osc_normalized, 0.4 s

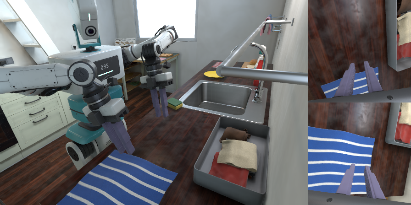R 493 -266 1077, 27 13 -95, 96 4 28, 27. L 472 -16 1070, 24 -15 -96, 97 2 24, 25. Base. Camera 823 -566 1444, -52 73 -44, 83 55 -6

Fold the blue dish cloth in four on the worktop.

[-0.337, -0.368, -0.089, -0.083, 0.150, -0.016, 0.58, -0.335, -0.299, -0.098, 0.078, 0.133, 0.030, 0.55, 0.000, 0.000, 0.000]
